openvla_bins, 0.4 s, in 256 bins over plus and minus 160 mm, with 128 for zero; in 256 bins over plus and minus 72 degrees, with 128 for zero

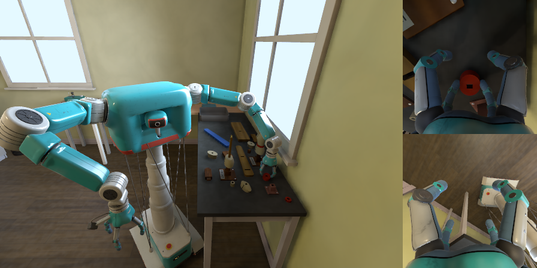R -276 356 669, -1 90 44, 4 -44 90, 102, tips 0 -58 123, 58 0 123, 0 58 123, -58 0 123. L 412 241 1146, 0 89 46, 93 -17 33, 71, tips 0 49 123, 48 0 123, 0 -36 124, -36 0 124. Base. Camera 754, 1 -89 -45

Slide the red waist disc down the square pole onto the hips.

128 128 128 128 128 128 208 128 128 128 128 128 128 128 128 128 128 128 128 107 80 101 128 159 144 114 128 128 128 128 128 128 128 128 128 128 128 128 128 128 128
